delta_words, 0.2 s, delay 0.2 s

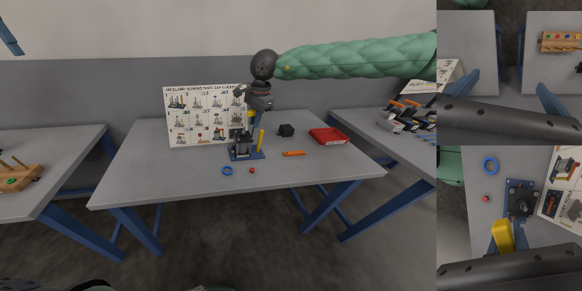R 147 313 509, 1 100 0, -45 0 89, 17. L -599 60 466, 0 100 0, -99 0 10, 110. Base. Camera 508, 0 65 76, 100 0 0

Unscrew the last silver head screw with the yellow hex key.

R right 0 ccw 53 tipleft 1 close 17 L right 0 tipaway 0 B500500500
